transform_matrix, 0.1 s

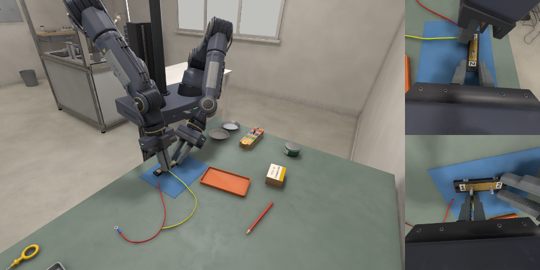R 460 -340 32, 29 2 -96, -7 100 0, 5. L 436 -277 20, 3 -74 -67, -100 -4 0, 24. Camera 934 -650 489, -60 61 -51, 70 71 2
right matrix: -0.955 -0.066 0.290 0.460 -0.063 0.998 0.018 -0.340 -0.291 -0.002 -0.957 0.032; gripper: 0.005
left matrix: 0.029 -0.999 0.031 0.436 -0.671 -0.042 -0.740 -0.277 0.740 0.000 -0.672 0.020; gripper: 0.024

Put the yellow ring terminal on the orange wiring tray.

right matrix: -0.954 -0.066 0.291 0.459 -0.064 0.998 0.017 -0.340 -0.292 -0.003 -0.957 0.040; gripper: 0.000
left matrix: 0.026 -0.999 0.031 0.436 -0.671 -0.041 -0.740 -0.278 0.741 -0.001 -0.672 0.020; gripper: 0.000
